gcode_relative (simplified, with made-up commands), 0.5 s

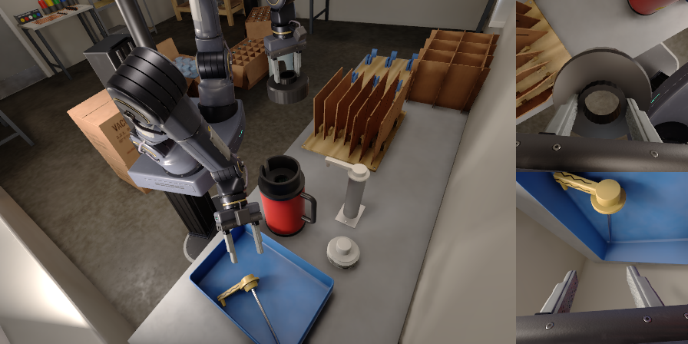R 352 -400 917, 36 -68 -65, 70 65 -30, 62. L 364 93 1138, 0 0 -100, -81 -58 0, 58. Base. Camera 548 -658 1536, -29 62 -72, 95 28 -14

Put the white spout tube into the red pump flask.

T1 G91 G1 X29.1 Y45.1 Z64.6 A26.9 B7.4 C-24.6 S61.7
T2 G91 G1 X-0.2 Y0.3 Z0.0 A0.0 B0.0 C0.0 S47.7
